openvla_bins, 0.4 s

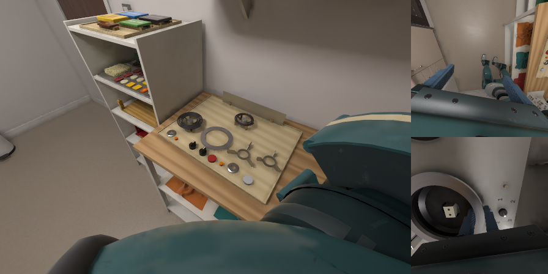R 732 184 466, 0 69 72, -41 66 -63, 22. L -413 50 51, 0 70 72, 83 -40 39, 110. Base. Head -34 46. Camera 564, 0 -70 -72

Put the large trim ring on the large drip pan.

127 130 129 127 129 127 28 128 128 128 128 128 128 255 128 128 128 128 128
